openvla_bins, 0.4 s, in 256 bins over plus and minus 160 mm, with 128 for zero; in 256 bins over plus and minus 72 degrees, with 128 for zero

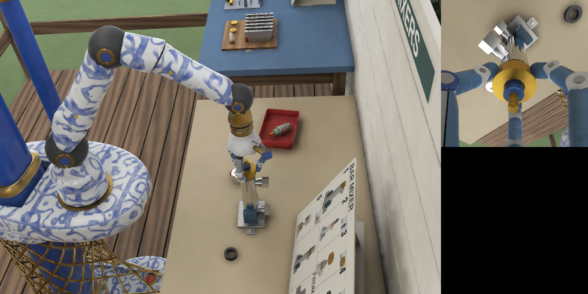R 73 64 1421, 12 72 68, -98 21 -6, 43, tips 0 -29 146, 25 15 146, -25 16 146. Base. Camera 1227, -11 -72 -68

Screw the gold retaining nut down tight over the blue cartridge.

129 130 128 128 129 129 50 128 128 128 128 128 128 128 128 128 128 128 128
